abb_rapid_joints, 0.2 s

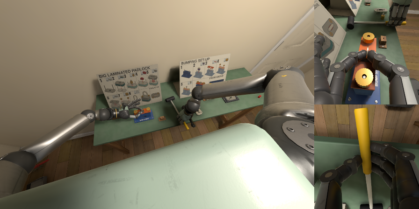R joints 69 60 -112 116 -54 -28 41, 363 -293 868, 5 1 -100, -13 99 0, 12, tips 0 -16 145, 23 14 146, 0 14 147, -23 14 147. L joints 39 41 -72 88 -30 26 119, 482 -5 953, 3 -94 -34, -100 -2 -4, 0, tips 0 9 144, 23 -78 145, 0 -5 147, -23 -77 146. Torso joints 889. Base. Head -16 58. Camera 120 -19 1601, 50 -15 -85, -28 -96 0
T_ROB_R: MoveAbsJ [69.3,60.3,-111.8,115.9,-54.4,-27.7,41.4], vmax, fine, tool0;
T_ROB_R: g_MoveTo 12.0;
T_ROB_R: Set_thumb [0.0,-15.8,144.6];
T_ROB_R: Set_index [23.0,13.8,146.1];
T_ROB_R: Set_middle [0.0,13.9,146.6];
T_ROB_R: Set_ring [-23.0,13.9,147.0];
T_ROB_L: MoveAbsJ [39.1,41.0,-72.2,87.5,-30.2,25.9,119.0], vmax, fine, tool0;
T_ROB_L: g_MoveTo 0.0;
T_ROB_L: Set_thumb [0.0,8.8,144.0];
T_ROB_L: Set_index [23.0,-77.8,145.2];
T_ROB_L: Set_middle [0.0,-5.4,146.5];
T_ROB_L: Set_ring [-23.0,-77.4,145.6];
Set_torso [889.4];
Set_base [0.0,0.0,0.0];
Set_head [-16.4,58.5];

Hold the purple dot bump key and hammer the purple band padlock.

T_ROB_R: MoveAbsJ [69.4,59.7,-111.5,115.1,-54.7,-27.3,42.0], vmax, fine, tool0;
T_ROB_R: g_MoveTo 0.0;
T_ROB_R: Set_thumb [0.0,6.8,133.9];
T_ROB_R: Set_index [23.0,2.8,142.1];
T_ROB_R: Set_middle [0.0,0.9,141.7];
T_ROB_R: Set_ring [-23.0,0.0,141.9];
T_ROB_L: MoveAbsJ [39.1,41.0,-72.2,87.5,-30.2,25.8,119.0], vmax, fine, tool0;
T_ROB_L: Set_thumb [0.0,-0.2,140.0];
T_ROB_L: Set_index [23.0,-77.7,145.3];
T_ROB_L: Set_middle [0.0,10.5,138.5];
T_ROB_L: Set_ring [-23.0,-76.8,145.3];
Set_head [-16.2,58.4];
